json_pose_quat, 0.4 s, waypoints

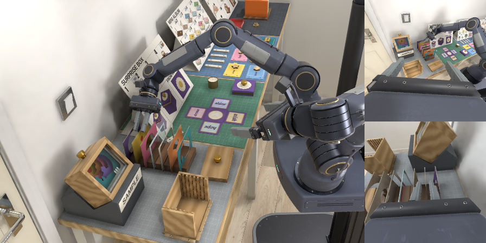R 675 -73 138, 24 80 -55, 96 -29 0, 20. L 301 325 467, 60 -66 -46, -72 -69 4, 110. Base. Camera 392 1103 1072, 8 -79 -61, -100 -4 -9
{"right": {"position": [0.675, -0.073, 0.138], "rotation": [0.283, -0.708, -0.526, -0.378], "gripper": 0.020}, "left": {"position": [0.301, 0.325, 0.467], "rotation": [0.220, 0.790, -0.328, 0.470], "gripper": 0.110}, "base": [0.000, 0.000, 0.000]}

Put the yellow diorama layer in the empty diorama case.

{"right": {"position": [0.675, -0.073, 0.132], "rotation": [0.284, -0.707, -0.525, -0.379], "gripper": 0.000}, "left": {"position": [0.300, 0.325, 0.467], "rotation": [0.219, 0.789, -0.329, 0.470]}}
